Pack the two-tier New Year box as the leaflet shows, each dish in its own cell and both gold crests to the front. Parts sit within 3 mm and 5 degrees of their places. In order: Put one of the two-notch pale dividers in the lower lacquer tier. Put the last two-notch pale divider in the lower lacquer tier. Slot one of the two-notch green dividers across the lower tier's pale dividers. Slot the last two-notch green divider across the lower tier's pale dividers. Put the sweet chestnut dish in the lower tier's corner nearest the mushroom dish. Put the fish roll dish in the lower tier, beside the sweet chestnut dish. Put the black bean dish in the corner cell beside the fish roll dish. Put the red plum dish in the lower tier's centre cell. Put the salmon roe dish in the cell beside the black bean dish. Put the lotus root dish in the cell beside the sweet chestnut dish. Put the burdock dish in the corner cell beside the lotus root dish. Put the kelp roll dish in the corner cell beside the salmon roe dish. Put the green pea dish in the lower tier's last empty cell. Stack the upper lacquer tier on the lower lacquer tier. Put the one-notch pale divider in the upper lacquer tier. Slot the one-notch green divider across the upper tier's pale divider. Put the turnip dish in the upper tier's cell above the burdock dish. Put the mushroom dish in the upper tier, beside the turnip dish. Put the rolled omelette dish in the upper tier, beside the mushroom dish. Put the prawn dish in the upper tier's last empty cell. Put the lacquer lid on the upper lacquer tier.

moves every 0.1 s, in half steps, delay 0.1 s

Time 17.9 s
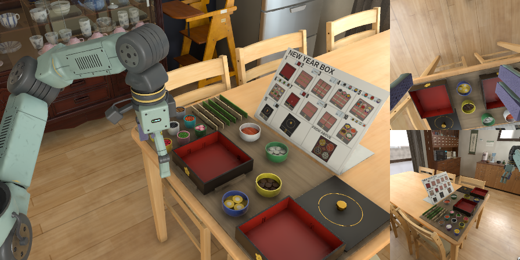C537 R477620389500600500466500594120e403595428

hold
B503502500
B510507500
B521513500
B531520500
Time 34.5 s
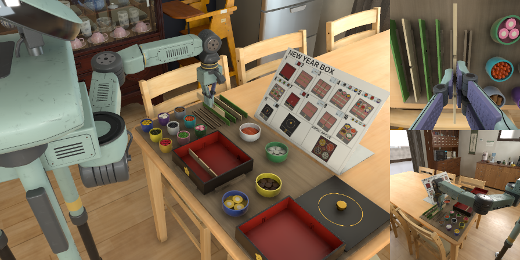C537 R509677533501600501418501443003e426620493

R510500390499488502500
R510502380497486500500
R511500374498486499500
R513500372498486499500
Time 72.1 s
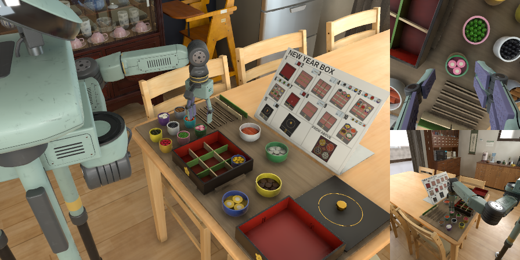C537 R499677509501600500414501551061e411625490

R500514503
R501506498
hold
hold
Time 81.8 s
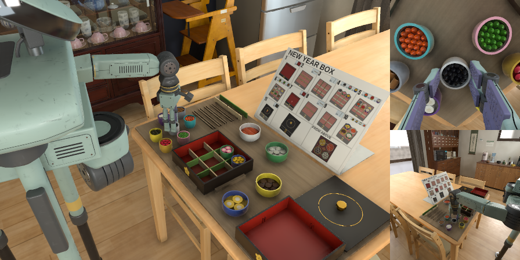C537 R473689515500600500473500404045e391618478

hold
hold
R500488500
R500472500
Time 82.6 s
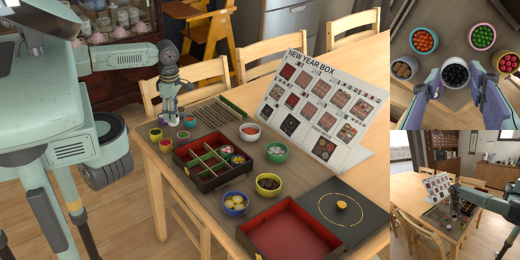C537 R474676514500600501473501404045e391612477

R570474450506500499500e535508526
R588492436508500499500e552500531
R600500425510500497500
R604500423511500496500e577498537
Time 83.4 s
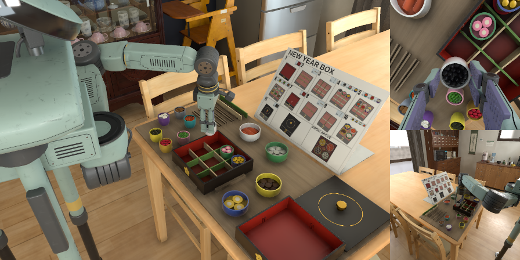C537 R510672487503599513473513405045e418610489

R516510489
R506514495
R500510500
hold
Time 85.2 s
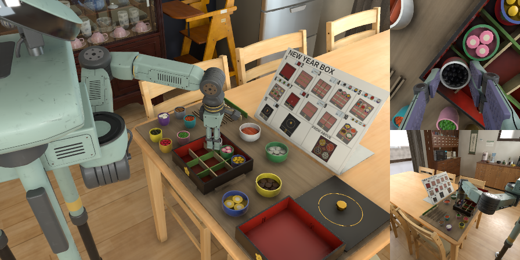C537 R512687486504599513473514405045e420616491

hold
R500502500500500500510
R500500500500500500504
hold
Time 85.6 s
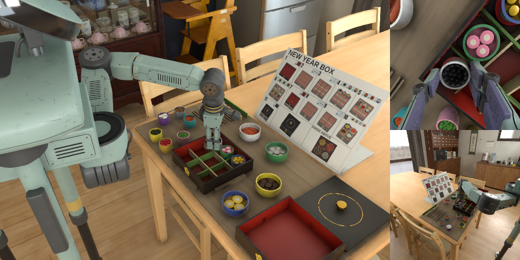C537 R512687486504599513473514405049e421616491

hold
R500500500503500500500
R500496497512500497500
R499490494521500496500
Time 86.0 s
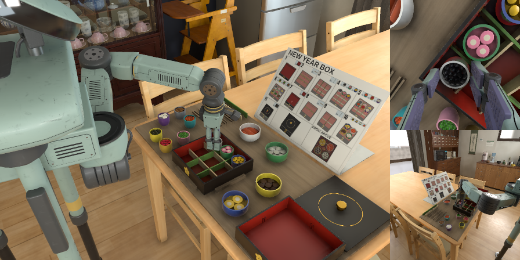C537 R512687486504599515473515405049e421616491

R498490496515500496500
R501496498506500499483
hold
R500500500500500500500
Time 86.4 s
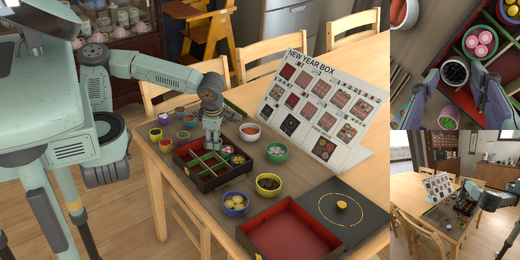C537 R512685485506597523473524407047e421613490

hold
hold
hold
hold
R500488500
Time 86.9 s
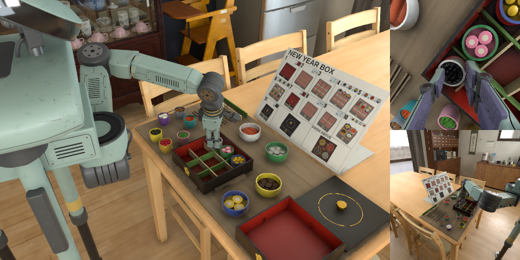C537 R512685485506597523473524407032e421613490

R499476502500500500529
R497462500500498500500
R492458501498496499500
R473472503494486498500
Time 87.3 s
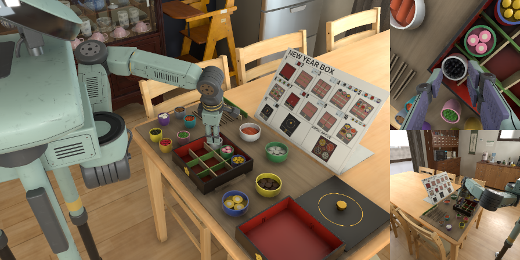C537 R511678485507597523475524406047e419610489

R452490504491472496500
R421498506486456495500
R397500508482444497500
R381500509480434497500
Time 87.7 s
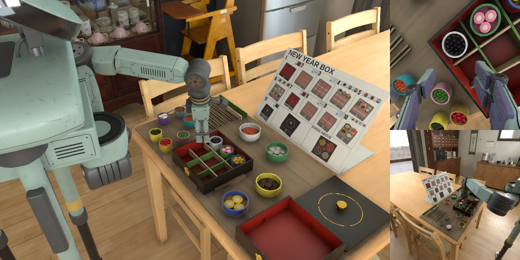C537 R499677486505598517498517402061e409610486

R380502510478432499500
R388502509480438500500
R402502507483446502500
R435502504489464502500e456514465
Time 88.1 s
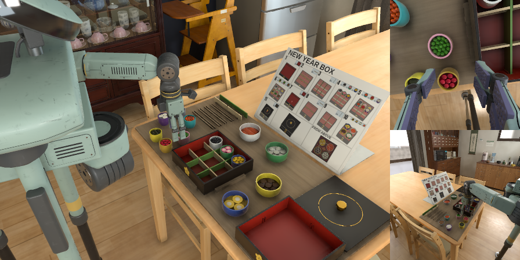C537 R475677488501600504543503410061e387612473

R463506503493478502500e475524486
R483512502e491520498
R494516501e500510503
hold
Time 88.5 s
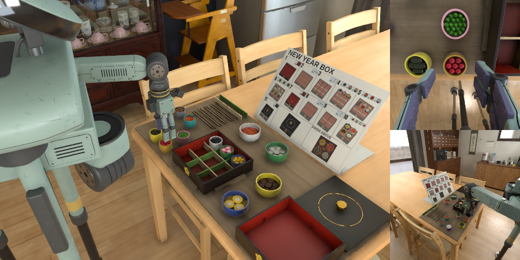C537 R468679489500600500555500417061e379616468

hold
R500500500
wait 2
R500504500
R500508500
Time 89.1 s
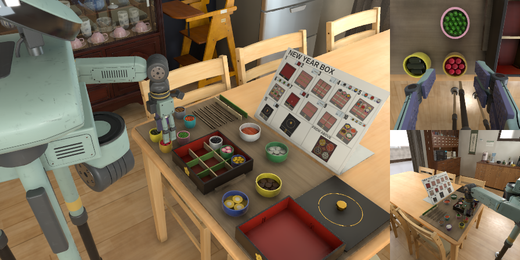C537 R468680489500600500555500417061e379617469

R500520500
R500530500
R500534500
R500532500
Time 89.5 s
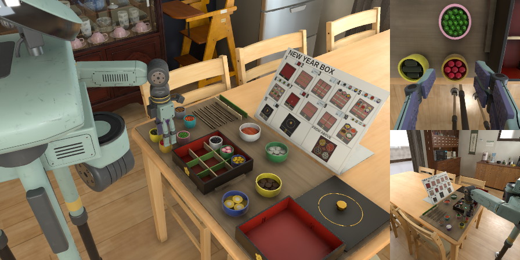C537 R468684489500600500555500416061e379618469

R500524500
R500514500500500500479
R500506500
hold
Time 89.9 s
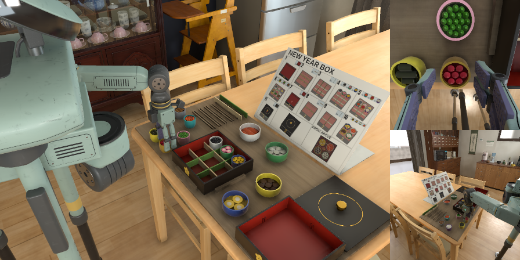C537 R467689489500600500555500417059e379621470

hold
R500500500
hold
hold
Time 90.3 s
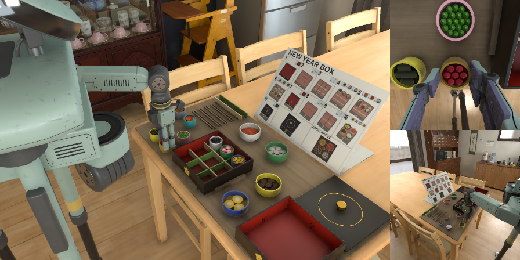C537 R467689489500600500555500417045e379621470

R500500500500500500492
hold
hold
R500490500
R500474500
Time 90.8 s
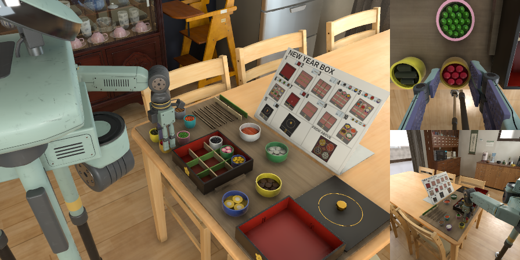C537 R467689489500600500555500417045e379621470

R503446500
R508424496
R525430486
R546450475
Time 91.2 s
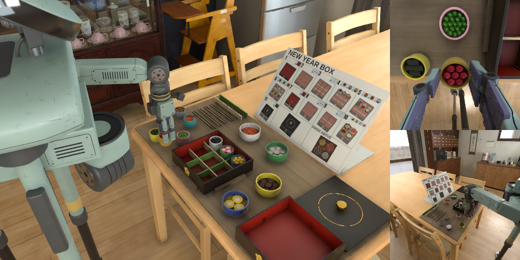C537 R468679488500600500555500417045e380616469

R571474461
R593490449
R606500442e601490562
R606502442e608514566
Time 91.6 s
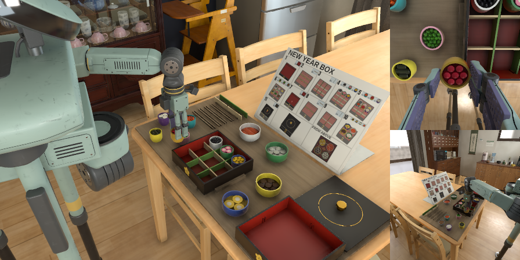C537 R482672481499600500555500417045e392609476

R599500444e608512556
R586500452
R563502465
R538504479
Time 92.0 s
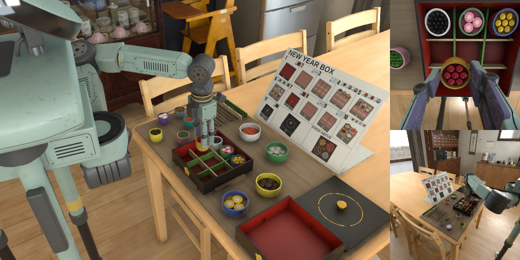C537 R503672469499600500555500416045e415609488

R516508492
R504514498
R500512500
hold
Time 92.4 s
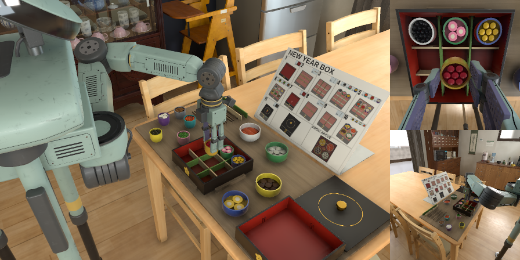C537 R508674466500600500555500417045e421609489

hold
hold
R500502500
R500506500
R500518500
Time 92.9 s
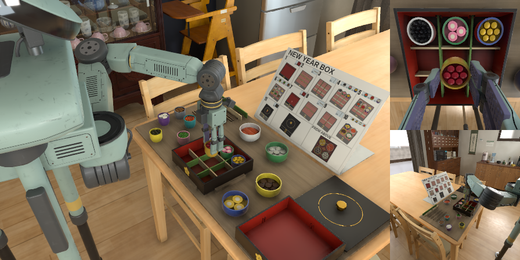C537 R508675466500600500555500417045e421609489

R500528500
R500536500
R500538500
R500536500
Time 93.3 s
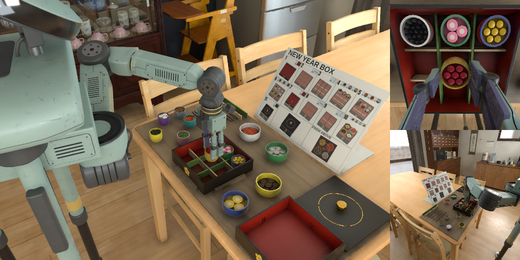C537 R508681466500600500555500417045e421612490

R500532500
R498522499
R498510499
R500504500
